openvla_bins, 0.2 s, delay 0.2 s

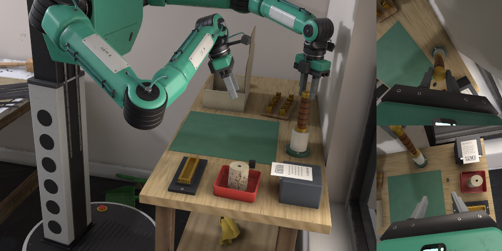R 143 -108 1399, 37 87 33, -17 41 -90, 61. L 387 -104 1464, -5 91 42, 53 38 -75, 33. Base. Camera 716, 4 -91 -42

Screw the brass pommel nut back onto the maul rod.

128 128 128 128 128 128 142 128 128 128 130 79 104 111 128 128 128
